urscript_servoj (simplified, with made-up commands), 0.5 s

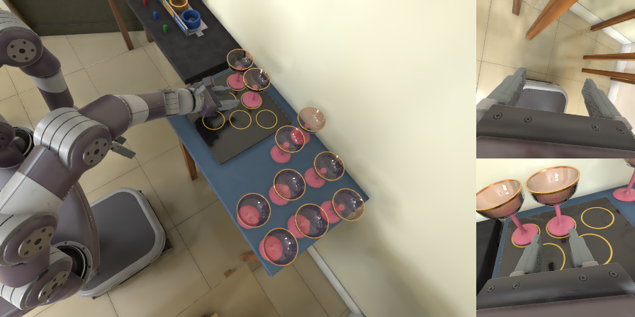R joints -28 30 37 66 66 -33 134, 670 9 859, 91 -8 -42, -9 -100 0, 44. L joints 14 9 73 111 -40 -41 -149, 304 154 628, 40 -33 -85, 6 -92 39, 94. Torso joints 524. Base. Camera 367 -372 1515, 28 27 -92, 82 -56 9
right: servoj([-0.4861, 0.5265, 0.6454, 1.1567, 1.1473, -0.5714, 2.3318])
right: rq_move(136)
left: servoj([0.2506, 0.1596, 1.2807, 1.9363, -0.7039, -0.7125, -2.5969])
left: rq_move(0)
set_torso([0.524])
set_base([0.000, 0.000, 0.0000])

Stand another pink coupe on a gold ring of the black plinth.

right: servoj([-0.3221, 0.3235, 0.8041, 1.2951, 1.0122, -0.6033, 2.4800])
left: servoj([0.2493, 0.1586, 1.2811, 1.9366, -0.7017, -0.7122, -2.5975])
set_base([0.000, 0.000, -0.0001])
